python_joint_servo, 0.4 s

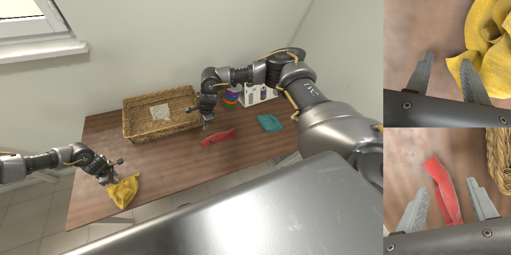R joints 86 31 -106 99 -71 -10 67, 529 -229 197, 9 0 -100, 100 0 9, 50. L joints 71 35 -122 87 -47 -12 52, 453 314 16, -3 0 -100, -100 -1 3, 36. Torso joints 897. Base. Camera 120 -24 783, 56 -19 -81, -32 -95 0
right.servo_j([1.507, 0.543, -1.846, 1.721, -1.238, -0.178, 1.162])
right.gripper.move(0.050)
left.servo_j([1.246, 0.617, -2.131, 1.519, -0.828, -0.207, 0.900])
left.gripper.move(0.036)
torso.move(0.897)
base.move(0.000, 0.000, 0.000)

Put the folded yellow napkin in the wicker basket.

right.servo_j([1.507, 0.542, -1.846, 1.719, -1.238, -0.177, 1.161])
left.servo_j([1.235, 0.612, -2.132, 1.503, -0.819, -0.204, 0.891])
